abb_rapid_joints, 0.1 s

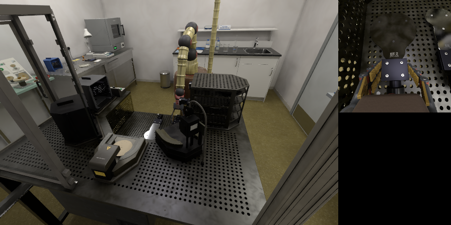R joints -12 3 96 67 -13 -13 6, 508 116 26, 43 14 -89, 33 -94 1, 78. Torso joints 251. Base. Camera 1482 682 882, -69 -46 -55, -54 84 -4
MoveAbsJ [-11.9,3.0,96.2,67.1,-13.0,-13.4,6.1], vmax, fine, tool0;
g_MoveTo 77.7;
Set_torso [251.3];
Set_base [0.0,0.0,0.0];

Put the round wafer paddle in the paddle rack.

MoveAbsJ [-11.9,2.8,96.2,67.2,-12.9,-13.4,6.0], vmax, fine, tool0;
g_MoveTo 55.1;
Set_base [0.0,0.1,0.0];
